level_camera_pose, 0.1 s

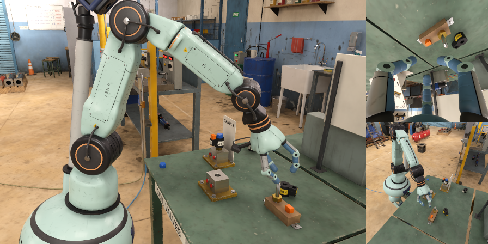R 285 388 681, 46 89 -3, 62 -30 73, 48, tips 0 -33 147, 28 16 147, -27 16 147. Base. Camera 1410, 0 33 94, 100 -1 0
R571597420546589497562470573048t500500500i500500500m500500500 B500500500

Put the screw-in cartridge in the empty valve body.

R572600424548588497557471577050i501500500m499500500
